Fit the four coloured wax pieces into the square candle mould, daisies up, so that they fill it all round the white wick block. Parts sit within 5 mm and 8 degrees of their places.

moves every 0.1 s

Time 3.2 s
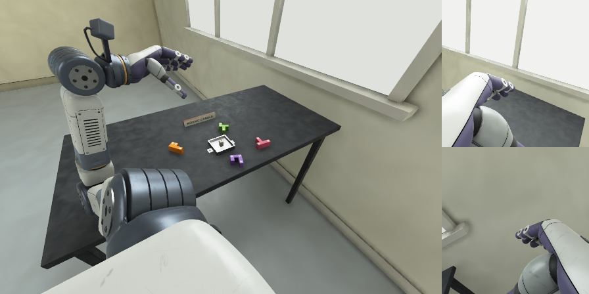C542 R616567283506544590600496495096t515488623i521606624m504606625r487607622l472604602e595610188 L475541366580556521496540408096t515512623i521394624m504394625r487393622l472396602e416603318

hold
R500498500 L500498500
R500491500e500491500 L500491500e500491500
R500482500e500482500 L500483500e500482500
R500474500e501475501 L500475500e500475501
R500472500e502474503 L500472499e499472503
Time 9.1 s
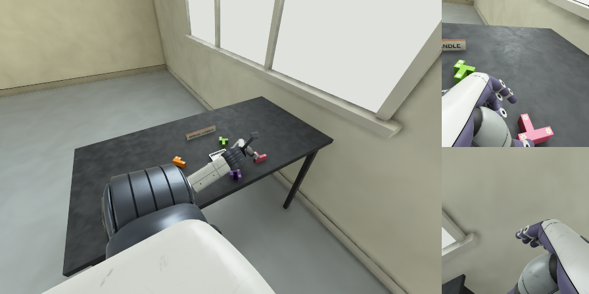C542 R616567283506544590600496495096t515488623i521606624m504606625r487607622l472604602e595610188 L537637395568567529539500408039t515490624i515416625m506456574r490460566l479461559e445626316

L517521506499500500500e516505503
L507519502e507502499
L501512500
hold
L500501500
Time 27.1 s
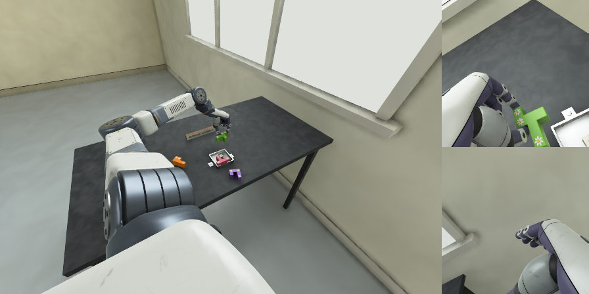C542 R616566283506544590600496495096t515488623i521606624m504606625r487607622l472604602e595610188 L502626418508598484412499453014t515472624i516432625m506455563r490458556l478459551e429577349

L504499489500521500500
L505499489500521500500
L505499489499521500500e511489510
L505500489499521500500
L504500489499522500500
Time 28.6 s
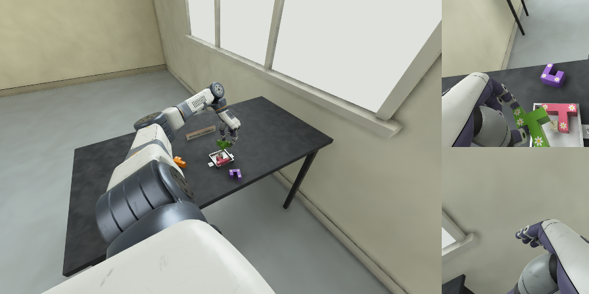C542 R616567283506544590600496495096t515488623i521606624m504606625r487607622l472604602e595610188 L508626401490598485416500554014t515472624i516432625m506455563r490458556l478459551e449580359

L505503489499522501500
L505503489499522500500
L505504489500521500500
L504506490500521500500e512498503
L503510490500518501500e509497503
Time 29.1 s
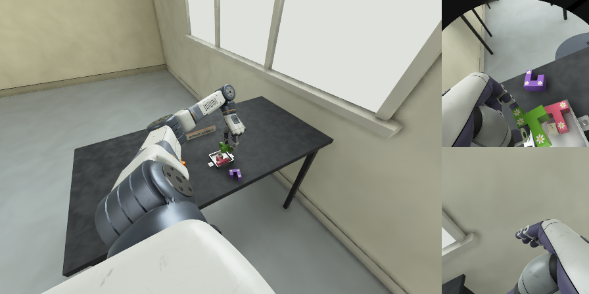C542 R616567283506544590600496495096t515488623i521606624m504606625r487607622l472604602e595610188 L510629396485598489441500580014t516472624i515432625m506456563r490457555l478458550e457582360

L502515491500512500500
L502515493500506500500
L501509497
Lt500482495
hold
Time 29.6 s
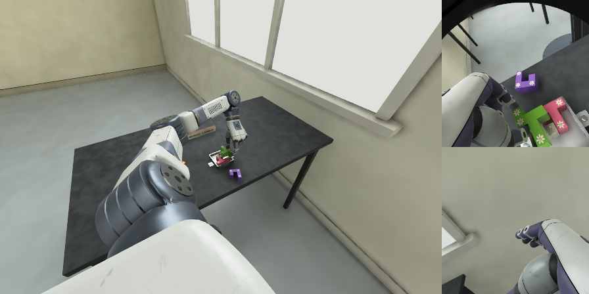C542 R616566283506544590600496495096t515488623i521606624m504606625r487607622l472604602e595610188 L510633394483598491450500587014t516472624i515432625m506456563r490457555l478458550e458583360

hold
L500500500
L499501500500502499500
L499502500499503498500
L499503500
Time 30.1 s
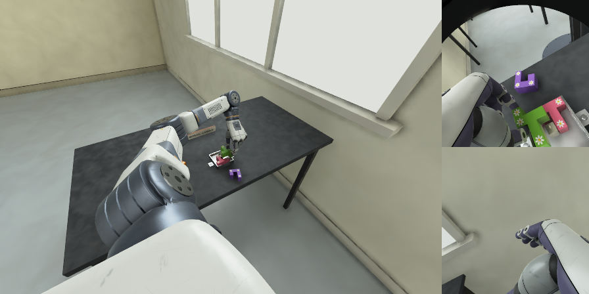C542 R616566283506544590600496495096t515488623i521606624m504606625r487607622l472604602e595610188 L510634394484598491452500588014t515472624i515432625m506456563r490457555l478458550e459583360

L500504500
L500505500
L499506500
L499506500
L499505500501501500500
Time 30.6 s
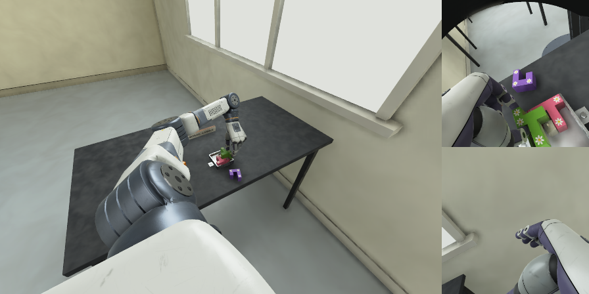C542 R616566283506544590600496495096t515488623i521606624m504606625r487607622l472604602e595610188 L510636394485598490452501588014t515472624i515432625m506456563r490457555l478458550e459584360

L499505499
L500505499
L500505500
L500505500
L500505500
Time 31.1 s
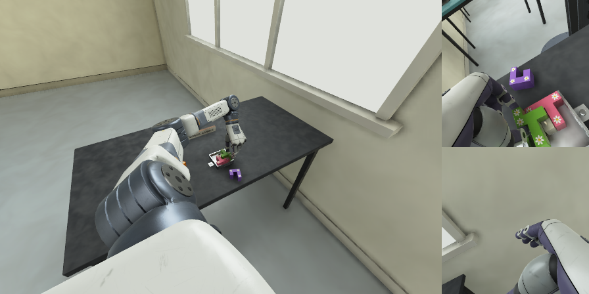C542 R616566283506544590600496495096t515488623i521606624m504606625r487607622l472604602e595610188 L510639394485598491453500588014t515472624i515432625m506456563r490457555l478458550e459585359

L500505500t500482495i503519495
L500505500
L501505500
L500506500
L500505500
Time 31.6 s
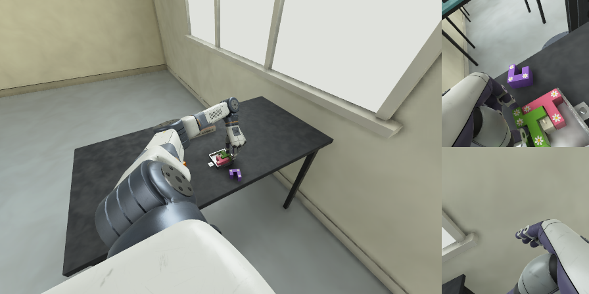C542 R616566283506544590600496495096t515488623i521606624m504606625r487607622l472604602e595610188 L510641394485598491453501588014t515472624i515432626m506456563r490457555l478458550e460586359

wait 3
Lt500486496i502514496
Lt500495499i501505499
Lt500501500i500499500
Lt500503500i500497500
Lt500505500i500495500
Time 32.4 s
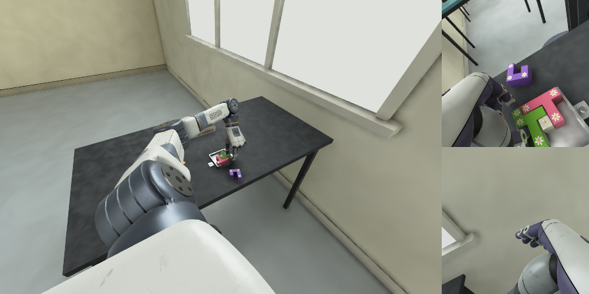C542 R616566283506544590600496495096t515488623i521606624m504606625r487607622l472604602e595610188 L510642394485598491453500588017t515474624i514430626m506456563r490457555l478458550e460586359

Lt500517500i500484500m500501505r500502503l500502504
Li500486500m500500506r500502506l500501503
Li500491500m500500506r500501504l501502506
Lm500500506r500500506l501501502
Lm500501505l500500502
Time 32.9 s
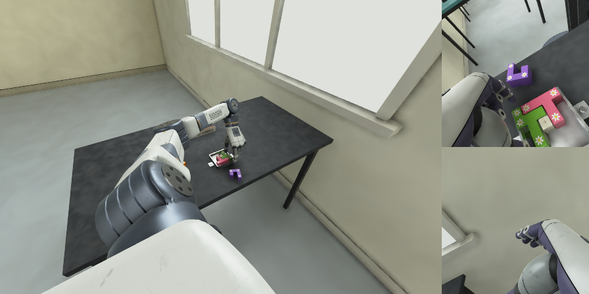C542 R616566283506544590600496495096t515488623i521606624m504606625r487607622l472604602e595610188 L510642394485598491453500588040t514491624i514415626m506456570r490459561l478460556e460586359

Lt501500500r500500504l500500502
Lm500500502
L500497500r500500502
L501485499l501500502
L501473498499499501500
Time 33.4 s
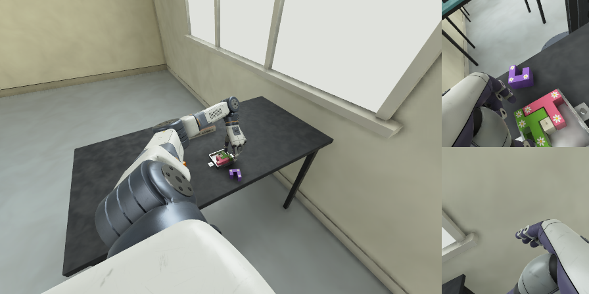C542 R616566283506544590600496495096t515488623i521606624m504606625r487607622l472604602e595610188 L510639393485598491453500588040t515491624i514415626m506457574r490459566l479461559e459585359

L501473498498493503500
L501482498496486506500
L501489499495481507500
L502492498494480508500
L502493497494480507500
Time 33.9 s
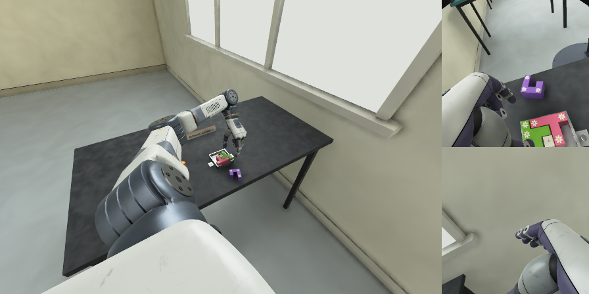C542 R616566283506544590600496495096t515488623i521606624m504606625r487607622l472604602e595610188 L510631392478596480433500574040t515491624i514415626m506457574r490459566l479460559e457583360

L502494495493481507500
L502495494493480506500
L503498493493480505500
L503501492492481505500
L502503492492481505500e486497497
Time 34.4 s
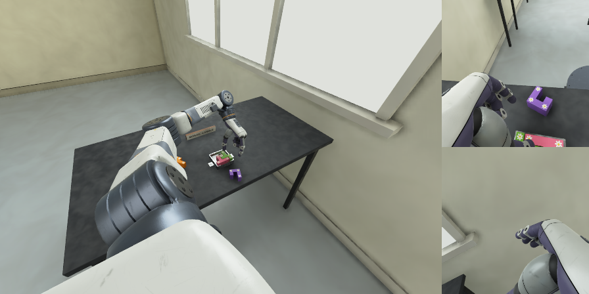C542 R616566283506544590600496495096t515488623i521606624m504606625r487607622l472604602e595610188 L512629388479590462413500549040t515491624i514415626m506457574r490459566l479460559e453583359

L502505493492480504500e485496497
L501505494492480503500e483496496
L501507494491480502500e484498495
L501507494491481502500
L501508495491480502500
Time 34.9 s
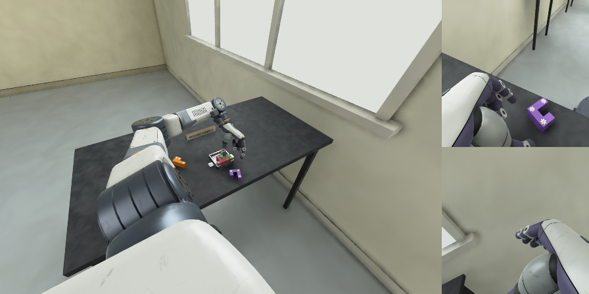C542 R616567283506544590600496495096t515488623i521606624m504606625r487607622l472604602e595611188 L513632384490582444402500518040t515491624i514415626m506457574r490459566l479460559e446581357

L500508495491480501500
L499509495491480501500
L499509496491482500500
L500506497494488500500
L500503499
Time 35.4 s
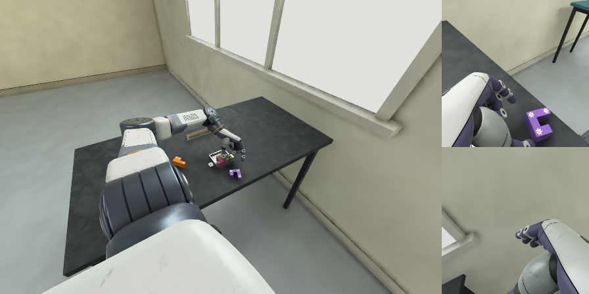C542 R616567283506544590600496495096t515488623i521606624m504606625r487607622l472604602e595611188 L513635382506574433400500491040t515491624i514415626m506457574r490459566l479460559e438580354

hold
hold
L501501489
L502503478e486485497
L502509470500499500500e484486496
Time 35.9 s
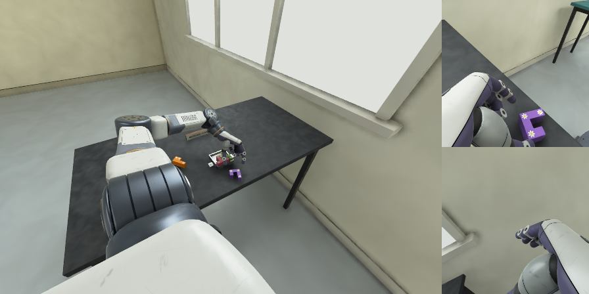C542 R616567283506544590600496495096t515488623i521606624m504606625r487607622l472604602e595611188 L514636377506574433400500491040t515491624i514415626m506457574r490459566l479460559e435577353

L502516472e488494495
L502521481e495507495
L501521492e501513497
L501514499
L500506501
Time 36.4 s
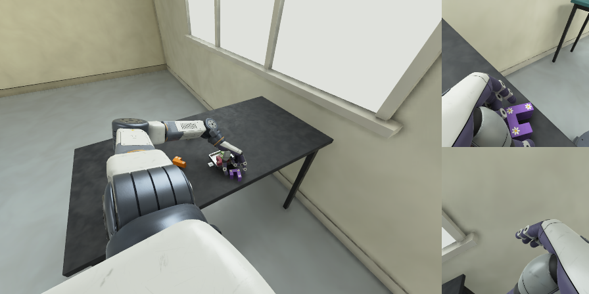C542 R616567283506544590600496495096t515488623i521606624m504606625r487607622l472604602e595610188 L514644371507574433401500490040t515491624i514415626m506457574r490459566l479460559e433579351

hold
hold
hold
Lt500495500i501503500
hold
Li500503500
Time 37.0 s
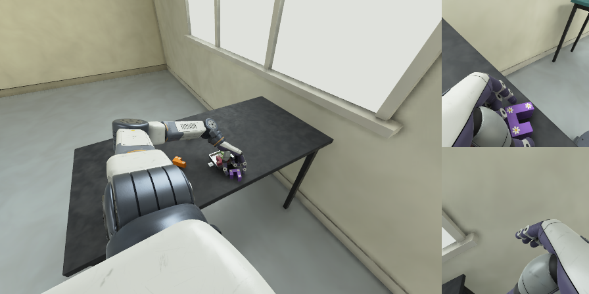C542 R616567283506544590600496495096t515488623i521606624m504606625r487607622l472604602e595610188 L514644371507574433401500490036t516488624i515417626m506457574r490459566l479460559e433579351

Lt500496500i500504500
Li500504500
Lt499497500i500505500
Lt500497500i500505500
Lt500496500i500506500
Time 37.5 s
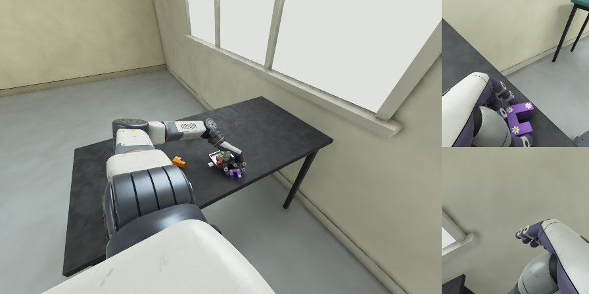C542 R616567283506544590600496495096t515488623i521606624m504606625r487607622l472604602e595610188 L514644371507574433401500490029t515483624i515423626m506457574r490459566l479460559e433579351

Lt500500499i500502500
Lt500493499i501508498m500500499r500500499
Lt501486498i502515497m500500497r500500497l500500497
Lt501480497i502519496
L500494500i502517496m500500497r500500497
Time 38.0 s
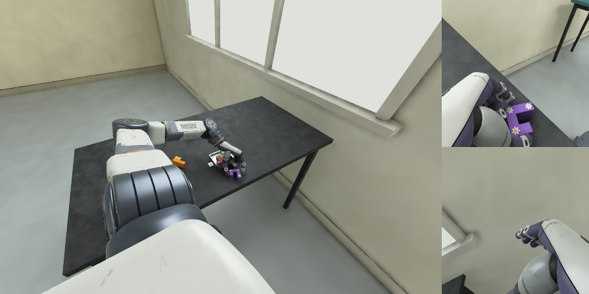C542 R616567283506544590600496495096t515488623i521606624m504606625r487607622l472604602e595610188 L514644371507574433401500490026t515482624i515426625m506456572r490459563l479460557e433579351

L500484501t502480496i502519496m500500497r500500497l501499498
L498473504500498500500m500500497l501499498e492481501
L495466509500493500500m500500497r500500497l501499498e486484496
L491464516500489500500m500500497r500500497l500500498
L485469528500486500500
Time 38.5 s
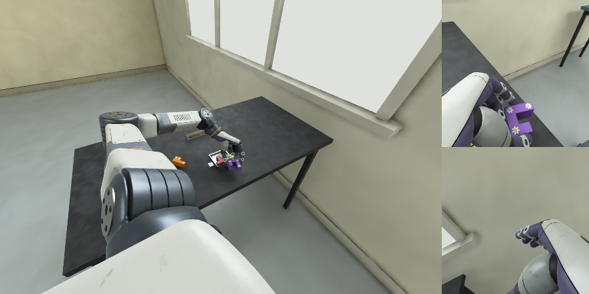C542 R616567283506544590600496495096t515488623i521606624m504606625r487607622l472604602e595611188 L512631375513575435402500480026t515482624i515426625m506456567r490460559l479459554e428573350

L480478539499485499500t501481496m500500497r500499497l500500498
L477489548499485499500e498501498
L477498549500485500500e503498503
L479507546500486500500m500499498r500499499l500499499e507498505
L481514539500487500500e509507504
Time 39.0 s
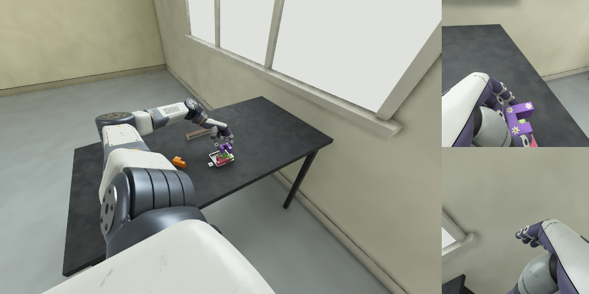C542 R616566283506544590600496495096t515488623i521606624m504606625r487607622l472604602e595610188 L502628397529574439410500457026t515482624i515426625m507456564r490458557l478459552e427573349

L487519526500492500500e510514502
L494519514t502481496r499499499
L499513505
hold
hold
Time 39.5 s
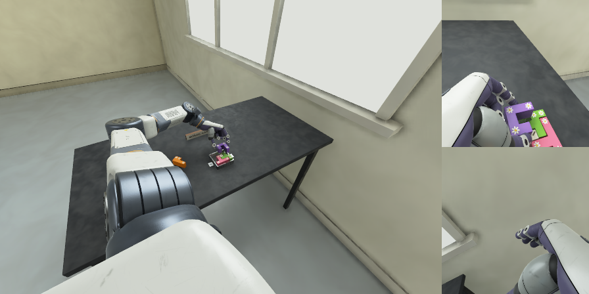C542 R616567283506544590600496495096t515488623i521606624m504606625r487607622l472604602e595610188 L500634402532574441412500453026t515482624i515426625m506455563r490457556l478458551e430578350

L499500500501499500500
L500500500
L500500500
hold
hold
L500501500500500501500
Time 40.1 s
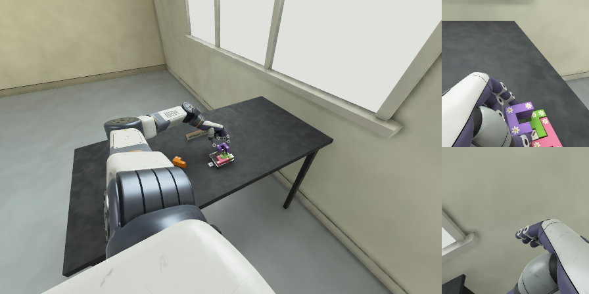C542 R616567283506544590600496495096t515488623i521606624m504606625r487607622l472604602e595610188 L500634402533574441412501452026t515482624i515426625m506455563r490457556l478458551e430578350

L500503500
L500505499500500501500
L500506500
L500506499
L499506499500499500500
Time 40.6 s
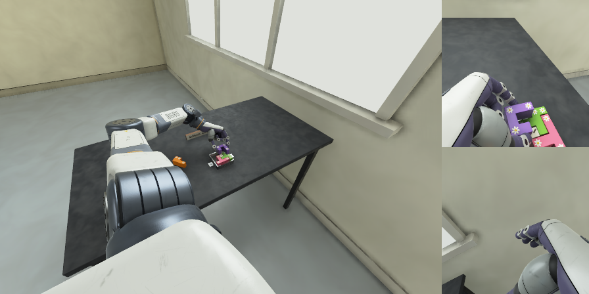C542 R616567283506544590600496495096t515488623i521606624m504606625r487607622l472604602e595610188 L500636402532575441412500452026t515482624i515426625m506455563r490457556l478458551e430578350

L499505499
L500505499
L500505499500499500500
L500506499
L500506500
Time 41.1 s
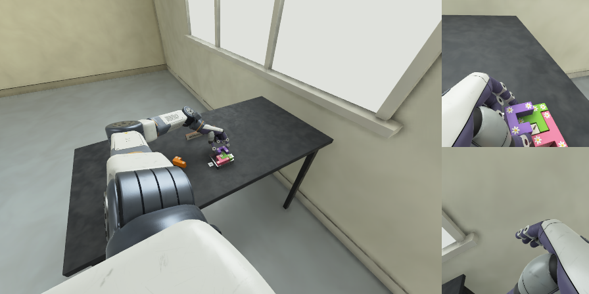C542 R616567283506544590600496495096t515488623i521606624m504606625r487607622l472604602e595610188 L500639402533575442413499450026t515482624i515426625m506455563r490457556l478458551e430580349

L500505501
L500505501
L501505500
L500505500
L500505500
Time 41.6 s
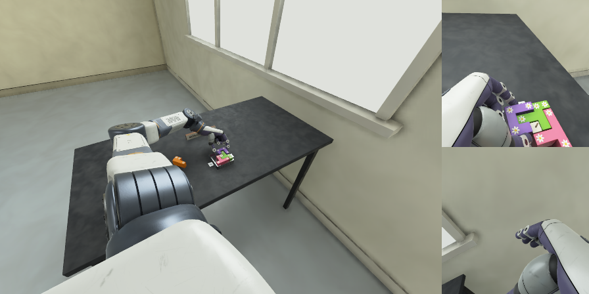C542 R616567283506544590600496495096t515488623i521606624m504606625r487607622l472604602e595610188 L500641402533575442413499450026t515482624i515426625m506455563r490457556l478458551e431582349

L500504500
hold
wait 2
Lt501487498i501513498
Lt500497500i500503500
Lt500502500i500499500
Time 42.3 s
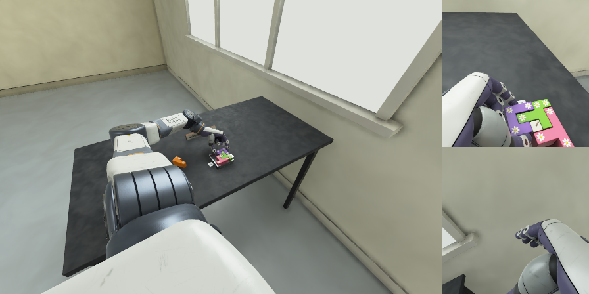C542 R616566283506544590600496495096t515488623i521606624m504606625r487607622l472604602e595610188 L500642402533575442413499450027t515482624i515425626m506455563r490457556l478458551e432582349

Lt500504500i500497500
Lt500505500i500495500m500500501r500500501l500500501
Li500495500m500501505r500500503
Lt500502500i500497500m500502507r500501503l501502505
Lm500501507r500502506l500501503
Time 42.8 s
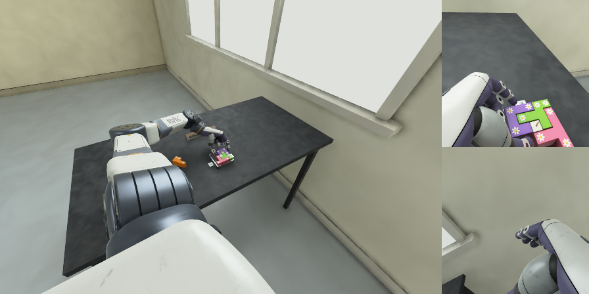C542 R616566283506544590600496495096t515488623i521606624m504606625r487607622l472604602e595610188 L500642402533575442413499450035t515488624i515419626m507457567r490458559l478459553e432582349

L500496500m500500506r500501504l501503504
L499485500r500499504l501502503
L496474499500499500500r500500502l501501504
L488469498499496500500m500500501r500500502e480488490
L480469497499493499500e474495482
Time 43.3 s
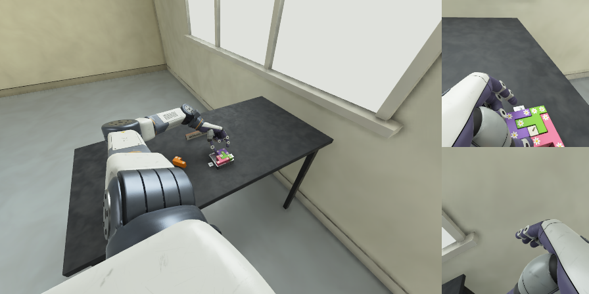C542 R616567283506544590600496495096t515488623i521606624m504606625r487607622l472604602e595610188 L499634402534574442414499449035t515488624i515419626m506457573r490459564l479461559e427578348

L468476495498490499500m500500501r500501501
L456485494498487498500r500501501
L446493493498485498500e468520458
L442497493498484498500r500500501e472523456
L442499493498484498500e479525457
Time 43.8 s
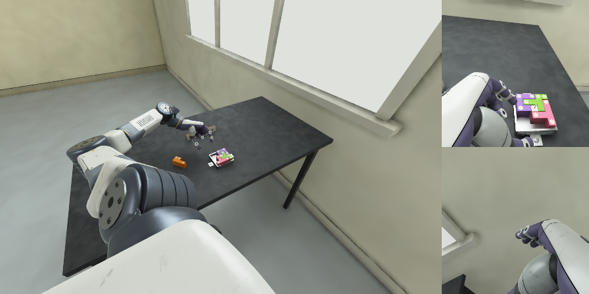C542 R616566283506544590600496495096t515488623i521606624m504606625r487607622l472604602e595611188 L478627399548572449427500431035t515488624i515419626m506457574r490460566l479461559e413584331

L443500492498484498500e483522459
L444502492498484498500e489523461
L444504492498484498500
L446509492498484498500
L449515492499485498500
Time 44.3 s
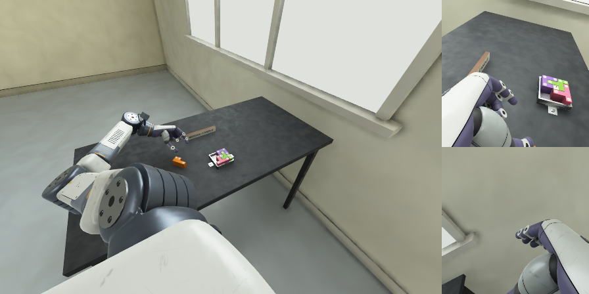C542 R616567283506544590600496495096t515488623i521606624m504606625r487607622l472604602e595611188 L452629396562569462449500414035t515488624i515419626m506457574r490460566l479461560e406593313

L457518493499487498500
L467519495499490498500
L480514497500494499500
L491508499500497500500
hold
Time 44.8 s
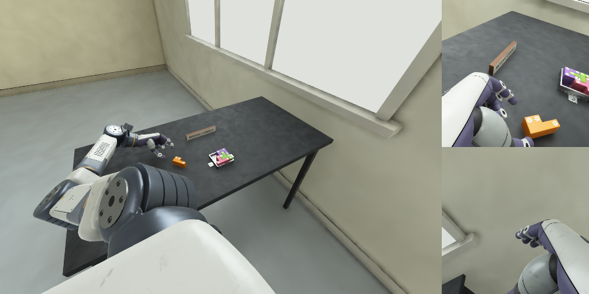C542 R616567283506544590600496495096t515488623i521606624m504606625r487607622l472604602e595611188 L438636394569567472462500408035t515488624i515419626m506457574r490460566l479461560e406597306

hold
hold
L511500496t500498500i500502500
L521502492t500492499i500508499m500500498r500500499l500500499
L527509489t500497500i500503500m499500500r500501500l500499500
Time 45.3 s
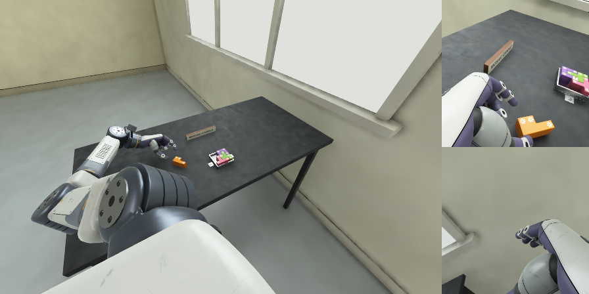C542 R616567283506544590600496495096t515488623i521606624m504606625r487607622l472604602e595611188 L443636392569567472462500407028t515483624i515424625m506457573r490460566l479461559e405598304

L526516489t501490499i501509499m500500498r500500498l500500499
L518521493t500498500i500503500m500500501r500500501l500500501e504510492
L508520497t500501500i500499500e504507498
L501513500r500500501
hold
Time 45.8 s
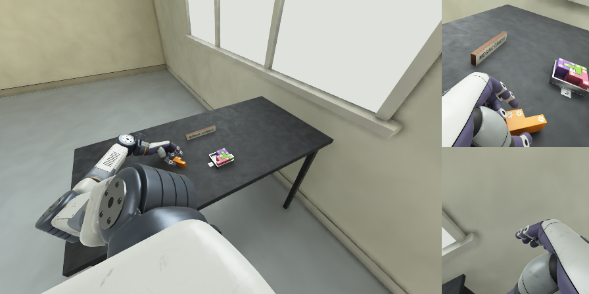C542 R616567283506544590600496495096t515488623i521606624m504606625r487607622l472604602e595611188 L448644390569567472462500407027t515482624i515424625m506457574r490460566l478461560e407602301

L500501500
hold
L500500500
Lt500495500i500505500
hold
hold
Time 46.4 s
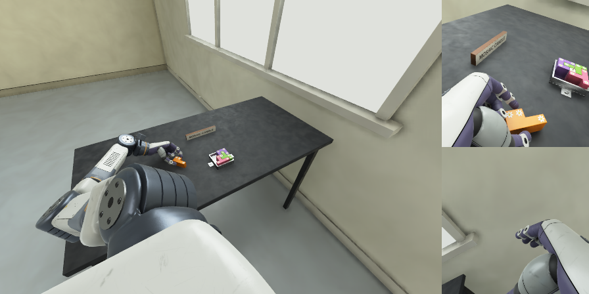C542 R616567283506544590600496495096t515488623i521606624m504606625r487607622l472604602e595611188 L448644390569567472462500407022t515479624i515428625m506457574r490460566l478461560e407602301

Lt500496500i500505500
hold
Lt500497500i500505500
Lt500497500i500505500
Lt500497500i499500500
Lt500495499i500506498m500500499r500500499l501500499
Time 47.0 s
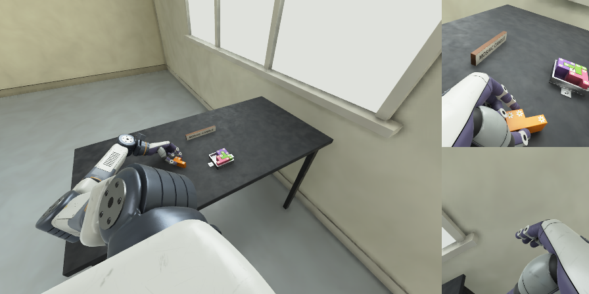C542 R616567283506544590600496495096t515488623i521606624m504606625r487607622l472604602e595611188 L448644390569567472462500407016t515476624i515432626m506457574r490460566l478461560e407602301

Lt501488497i502513496m500500497r500500497l501500497
Lt501483495i503519494
Lt501483495m500500497r500500497l501500497
L500494500t501483496m500500497r500500497l501500497
L500484500m500500497
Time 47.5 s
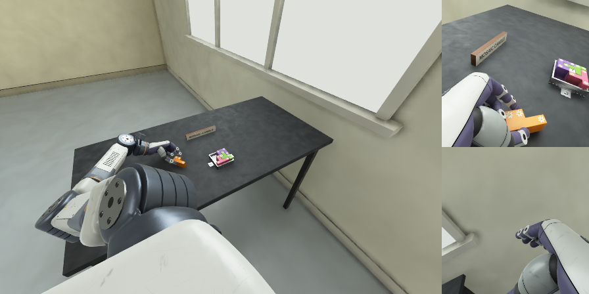C542 R616567283506544590600496495096t515488623i521606624m504606625r487607622l472604602e595611188 L448643390569567472462500407014t515474624i516434625m506457570r490460562l479461555e407602301

L504471501500504500500m500500497r500500497l500500498
L511461503500511500500m500500497r500500497l500500498
L523461506500517500500
L535469508500520500500t502483495m500500497r500499498l500499498e504483537
L545480509500520499500e510487541
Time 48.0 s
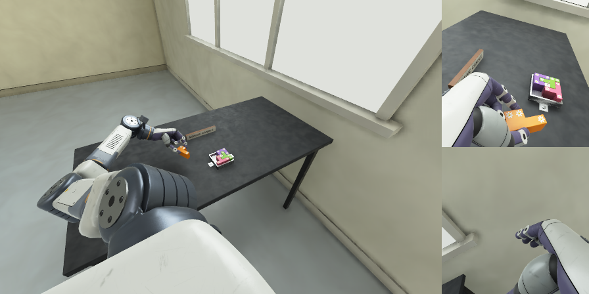C542 R616567283506544590600496495096t515488623i521606624m504606625r487607622l472604602e595611188 L458627391561567458443500418014t515474624i515434625m507456565r490460558l479460553e406595310

L551490509500520499500
L553497510500520499500m500499498r500499499l500499499
L553501510500520500500
L552505510500520500500
L550510509500519500500r499499499l500499499e534490545
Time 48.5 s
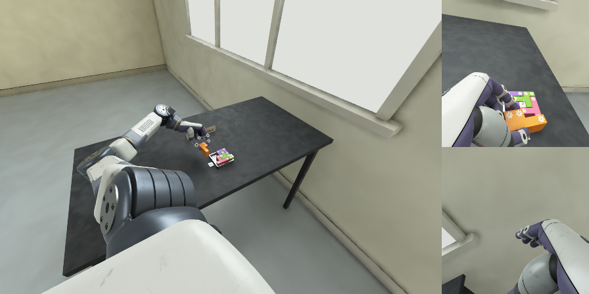C542 R616567283506544590600496495096t515488623i521606624m504606625r487607622l472604602e595611188 L482627395544566439419500441015t515474624i515434625m507455563r490459557l478459551e417592331

L540515507500515500500
L525519505500509500500
L511518502
L504511500
hold
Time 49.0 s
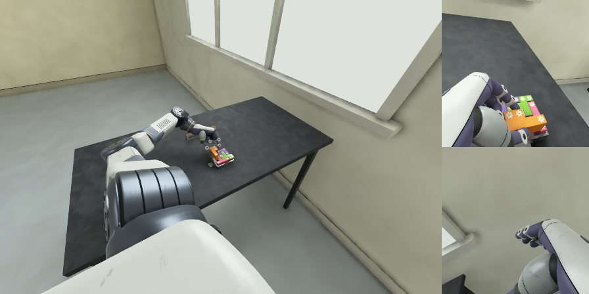C542 R616567283506544590600496495096t515488623i521606624m504606625r487607622l472604602e595611188 L491634396537566435413500451015t515474624i515434625m507455563r490458556l478458551e427591342

hold
hold
hold
L500502500500501501500
L500504500
L500505501
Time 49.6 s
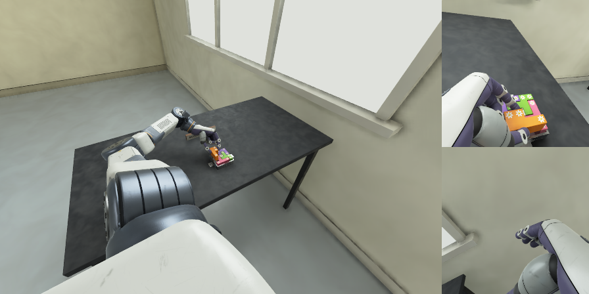C542 R616567283506544590600496495096t515488623i521606624m504606625r487607622l472604602e595611188 L491635397536567435413499452015t515474624i515434625m507455563r490458556l478458551e428591342

L500506500
L501506500
L502506499
L502506500
L501506499
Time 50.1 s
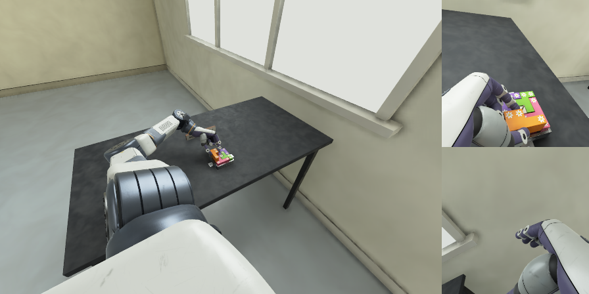C542 R616567283506544590600496495096t515488623i521606624m504606625r487607622l472604602e595611188 L492638396536567434413499452015t515474624i515434625m507455563r490458556l478458551e429593342

L500506500
L500506500
hold
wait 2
Lt501490498i501510498r500499500
Lt500499500i500501500r500499500
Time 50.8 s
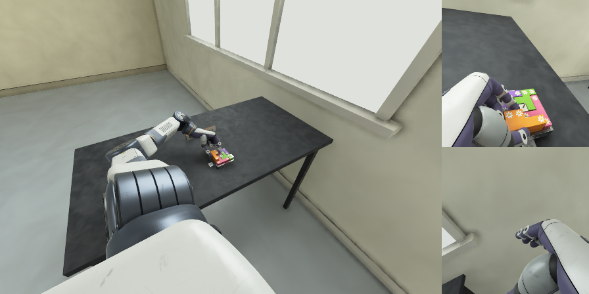C542 R616567283506544590600496495096t515488623i521606624m504606625r487607622l472604602e595611188 L492640396536567435413499451015t515474624i515434625m507455563r490458556l478458551e430594342

Lt500502500i500498500r500501500
Lt500504500i500496500r500501500
hold
hold
hold
